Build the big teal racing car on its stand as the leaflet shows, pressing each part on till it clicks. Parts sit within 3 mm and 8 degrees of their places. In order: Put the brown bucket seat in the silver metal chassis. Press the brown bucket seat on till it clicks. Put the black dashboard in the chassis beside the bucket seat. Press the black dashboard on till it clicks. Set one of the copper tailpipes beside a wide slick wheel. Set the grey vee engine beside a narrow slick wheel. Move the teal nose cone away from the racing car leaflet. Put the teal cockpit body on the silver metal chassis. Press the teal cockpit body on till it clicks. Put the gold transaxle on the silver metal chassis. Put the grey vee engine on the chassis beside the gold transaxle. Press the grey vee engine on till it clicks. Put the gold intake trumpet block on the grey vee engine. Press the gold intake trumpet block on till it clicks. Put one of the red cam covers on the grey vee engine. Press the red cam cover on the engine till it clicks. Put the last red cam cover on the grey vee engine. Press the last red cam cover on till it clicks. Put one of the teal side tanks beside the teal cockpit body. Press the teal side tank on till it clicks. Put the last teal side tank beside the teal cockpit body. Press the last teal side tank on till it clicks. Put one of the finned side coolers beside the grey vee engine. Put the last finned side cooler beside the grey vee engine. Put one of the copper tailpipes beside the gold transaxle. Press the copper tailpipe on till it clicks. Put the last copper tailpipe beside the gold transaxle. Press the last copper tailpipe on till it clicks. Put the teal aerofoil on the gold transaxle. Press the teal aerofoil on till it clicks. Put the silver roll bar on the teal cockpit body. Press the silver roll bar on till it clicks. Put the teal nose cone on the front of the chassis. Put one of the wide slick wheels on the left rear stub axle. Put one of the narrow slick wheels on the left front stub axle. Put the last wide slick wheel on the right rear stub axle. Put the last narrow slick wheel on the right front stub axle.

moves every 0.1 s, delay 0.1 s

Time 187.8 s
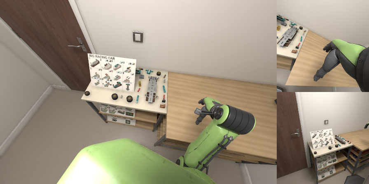C557 R576620298501600500544499590096t515488623i521606624m504606625r487607622e551631237 E526557

hold
E491499
E469498
E437495
E403492
E375490
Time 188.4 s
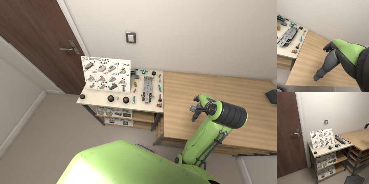C556 R566620308501600500530499595096t515488623i521606624m504606625r487607622e549631244 E518556

E357489
E351489
E359489
E380491
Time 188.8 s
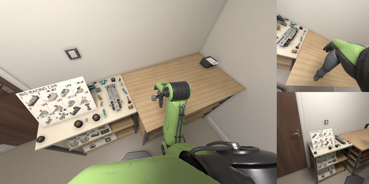C553 R512621331500600501473499596096t515488623i521606624m504606625r487607622e534632268 E484554

E410493
E447496
hold
hold
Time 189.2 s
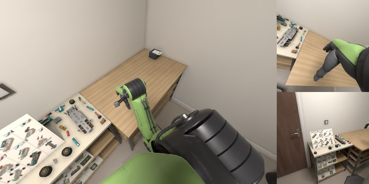C552 R475622328500600501440499580096t515488623i521606624m504606625r487607622e517633278 E463552

hold
hold
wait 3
Ri499500500m500491500r500498500
Ri497500500m500470494r500475500
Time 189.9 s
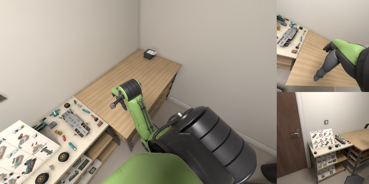C552 R473622327500600501438499579096t515488623i521606624m504605625r487606622e517633278 E462552

Ri495500500m501447474r501445484
Ri495500500m502449453r502440459
Rm502469457r503461446
Rr502488463
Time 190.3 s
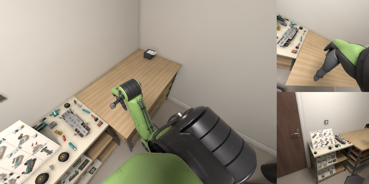C552 R473622327500600501438499579072t515488623i515605624m506545583r489541584e517633278 E462552

Rm501499492r501499483
Rm500500498r500500495
Rm500500499
hold
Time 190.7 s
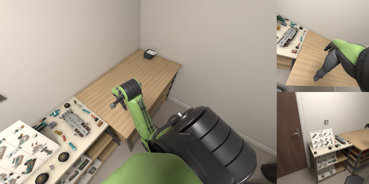C552 R473622327500600501438499579072t515488623i515605624m506544575r490540566e517633278 E462552

hold
B498500505
B494500516
B488500531
B482499545
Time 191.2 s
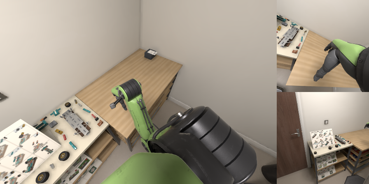C552 R473622327500600501438500579072t515488623i515605624m506544574r490540566e516633277 E462552

R500499498 B478499558
B474498567
R499500499 B472498573
B470498576
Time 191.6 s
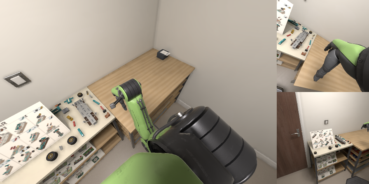C552 R473622327500600501438499579072t515488623i515605624m506544574r490540566e516633277 E462552

B471498575
B472498573
B474498566
R500500501 B477499557
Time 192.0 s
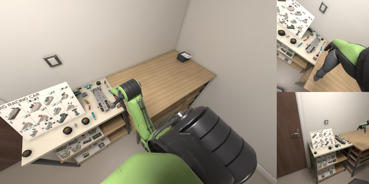C552 R473622327500600501438499579072t515488623i515605624m506544574r490540566e516633277 E462552

B482499544
B488499532
B494500517
B500500509
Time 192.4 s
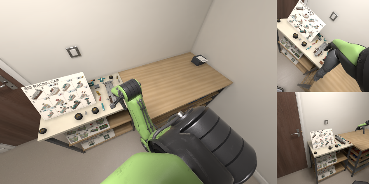C552 R473622327500600501438499579072t515488623i515605624m506544574r490540566e516633278 E462552

R500501501 B505500514
B510500530
B515500546
R497500501 B520501558
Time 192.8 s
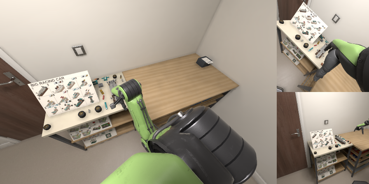C552 R473622327500600501438499579072t515488623i515605624m506544574r490540566e514633279 E462552

B523501568
B525501574
B526502576
B526502577
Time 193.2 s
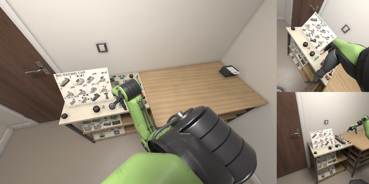C552 R473622327500600501438499579072t515488623i515605624m506544574r490540566e514633279 E462552

R499500499 B524501572
B522501564
B519501555
B515501543
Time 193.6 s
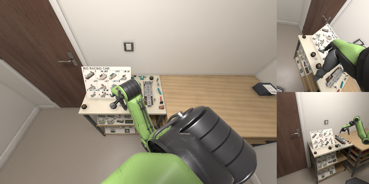C552 R473622327500600501438500579072t515488623i515605624m506544574r490540566e515633278 E462552

B509500527
R502499499 B504500511
hold
hold
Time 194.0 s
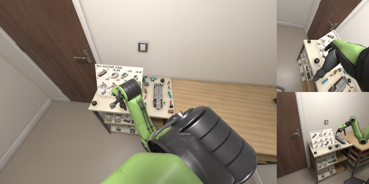C552 R473622327500600501438500579072t515488623i515605624m506544574r490540566e517633278 E462552

hold
hold
hold
hold
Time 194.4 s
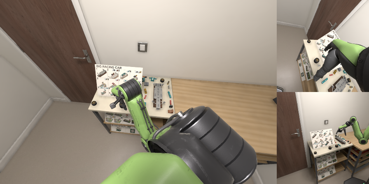C552 R473622327500600501438499579072t515488623i515605624m506544574r490540566e517633278 E462552

hold
hold
hold
hold
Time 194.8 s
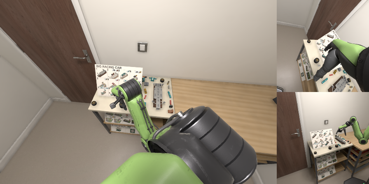C552 R473622327500600501438499579072t515488623i515605624m506544574r490540566e517633278 E462552

hold
hold
hold
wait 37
R507509503499503498500t500505502i500490502
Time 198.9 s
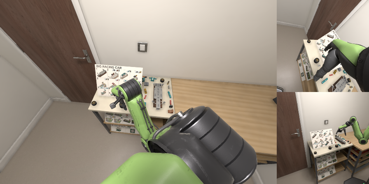C552 R473622327500600501438499579072t515488623i515605624m506544574r490540566e517633278 E462552

R515519507498507496500t500512502i500483502
R524529511497510494500t500511501i500484501
R530534514497512493500t500512500i500489500
R535537514497513492500t500509500i500489500
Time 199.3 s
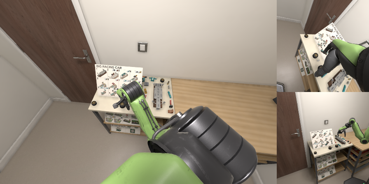C552 R482632331508600496449507586050t515500625i515587625m506544574r490540566e529634278 E462552

R537536513498513492500t500511500i500488500
R538534511499512492500t500511500i500489500
R540532511499512492500t500510500i500495500
R542530511500512492500t500510500i500496500
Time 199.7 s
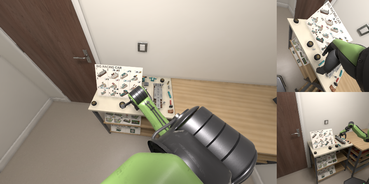C552 R498647336518598491467514593031t515513625i515575626m506544574r490540566e548632278 E462552

R544529511501511492500t500501499i500495499
R545527510501510492500t501514498i502481496m500500498r500500498
R545524509502510492500t500503500i500499500m500501500r499500500
R546522509502510492500t501515498i501489498m500500499r500500499
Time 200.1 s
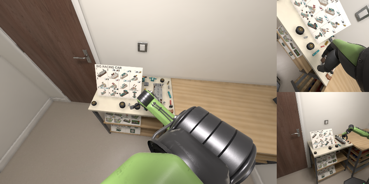C552 R516659340527596489483516597015t516524624i516563624m506544573r490540565e565626278 E462552

R547520509503509492500t499497501i498510502m500500501r500500501
R549517509503508492500i499507501
R550514509504508492500
R550512509504508493500
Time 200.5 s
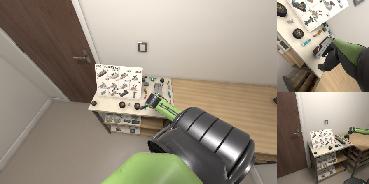C552 R537666344536592489497513599021t515522625i515572625m506544574r490540566e579617280 E462552

R551510510505507493500
R550507511505506493500
R549504511505505493500
R544502510505504494500
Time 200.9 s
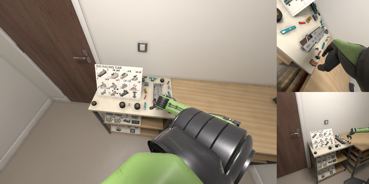C552 R558670348545589491508506600022t515521625i515573625m506544574r490540566e591605283 E462552

R536500509504503495500
R527499507503502496500
R519498506503502497500
R510498503
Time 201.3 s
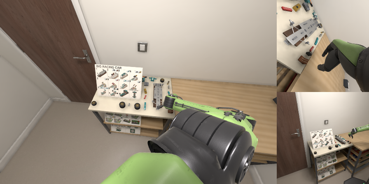C552 R570670352549587494511500599022t515521625i515573625m506544574r490540566e597597286 E462552

hold
hold
hold
R500502500
R500509500e500509500
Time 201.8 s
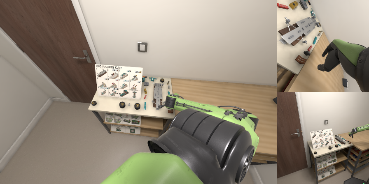C552 R571670352549587494512500599022t515521625i515573625m506544574r490540566e597596287 E462552

R500518500e500518500
R499525500e500525500
R499527500e499526499
R499526500e499526499
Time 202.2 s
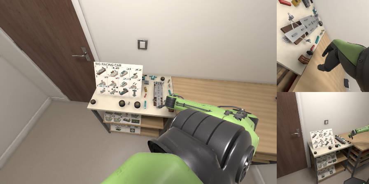C552 R571670352549587494512500599022t515521625i515573625m506544574r490540566e597597286 E462552

R499521499e501522501
R499513499e501514501
hold
hold
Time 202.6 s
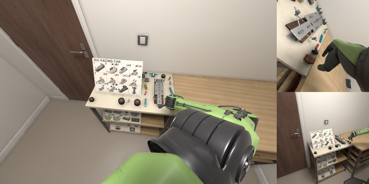C552 R571669352550587494512500599022t515521625i515573625m506544574r490540566e597596287 E462552

hold
hold
hold
R501502500
R501503500499500500500
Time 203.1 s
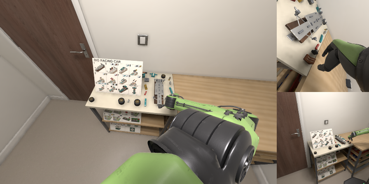C552 R571669352550587494512500599022t515521625i515573625m506544574r490540566e597596287 E462552

R501502500
hold
hold
R500502500
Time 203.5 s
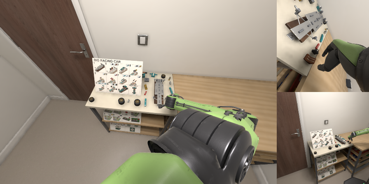C552 R572670352550587494512500599022t515521625i515573625m506544574r490540566e597596286 E462552

R500508500e500508500
R500517500e500516499
R500524500e499523499
R499526500e499525499
